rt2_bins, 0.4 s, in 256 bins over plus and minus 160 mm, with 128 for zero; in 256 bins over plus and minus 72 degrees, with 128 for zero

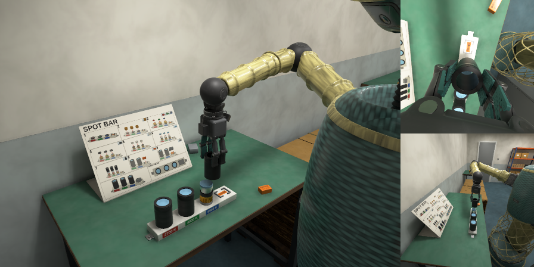R 532 -157 1007, 0 0 -100, -88 47 0, 56. Base. Camera 111 634 1496, 47 -78 -41, -86 -51 0

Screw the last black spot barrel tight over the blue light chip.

0 136 144 121 128 128 128 142 128 128 128
